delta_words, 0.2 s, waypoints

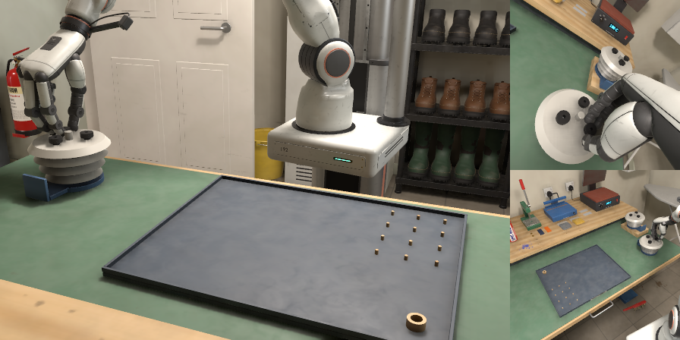R -403 320 1075, 0 100 0, -56 0 -83, 19, tips 21 40 177, 34 81 179, 9 81 179, -14 57 94, -30 55 84. Base. Camera 1263, 0 36 93, 100 0 0

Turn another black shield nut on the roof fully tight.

R right 1 down 1 away 1 tipaway 0 close 18t503526492i497486495m499490494r500500496l500500496 B500500500
